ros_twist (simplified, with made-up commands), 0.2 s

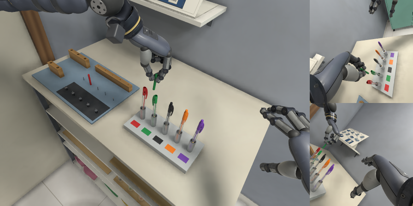R 537 -258 240, 55 48 -68, 51 45 73, 96, tips 15 -12 123, 21 106 124, 4 106 125, -13 107 122, -28 104 102. L 545 45 234, 3 -1 -100, -71 71 -3, 0, tips 15 -41 124, 24 -56 125, 6 -54 125, -10 -40 65, -21 -39 58. Base. Camera 214 -182 553, 58 38 -72, 61 -79 8

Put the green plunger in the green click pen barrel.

right_twist: {linear: {x: 0.000, y: 0.000, z: 0.000}, angular: {x: 0.00, y: 0.00, z: 0.00}}
right_gripper: {position: 0.096}
right_thumb: {thumb_x: 0.000, thumb_y: 0.000, thumb_z: 0.000}
right_index: {index_x: 0.000, index_y: 0.000, index_z: 0.000}
right_middle: {middle_x: 0.000, middle_y: 0.000, middle_z: 0.000}
right_ring: {ring_x: 0.000, ring_y: 0.000, ring_z: 0.000}
right_little: {little_x: 0.000, little_y: 0.000, little_z: 0.000}
left_twist: {linear: {x: -0.001, y: -0.054, z: -0.010}, angular: {x: 0.00, y: 0.00, z: 0.00}}
left_gripper: {position: 0.000}
left_thumb: {thumb_x: 0.000, thumb_y: 0.000, thumb_z: 0.000}
left_index: {index_x: 0.000, index_y: 0.000, index_z: 0.000}
left_middle: {middle_x: 0.000, middle_y: 0.000, middle_z: 0.000}
left_ring: {ring_x: 0.000, ring_y: 0.000, ring_z: 0.000}
left_little: {little_x: 0.000, little_y: 0.000, little_z: 0.000}
cmd_vel: {linear: {x: 0.000, y: 0.000}, angular: {z: 0.00}}
